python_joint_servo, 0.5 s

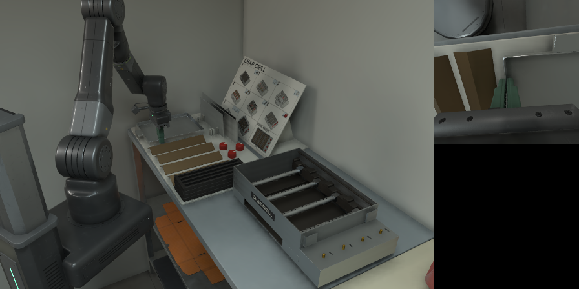R joints -24 43 96 0 41 55, 500 127 884, 0 0 -100, 51 86 0, 3. Torso joints 485. Base. Camera -492 -814 1603, 72 49 -48, 55 -83 -2
arm.servo_j([-0.423, 0.750, 1.683, 0.002, 0.712, 0.956])
arm.gripper.move(0.003)
torso.move(0.485)
base.move(0.000, 0.000, 0.000)

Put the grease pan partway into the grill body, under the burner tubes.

arm.servo_j([-0.350, 0.551, 1.809, 0.007, 0.777, 0.867])
arm.gripper.move(0.000)
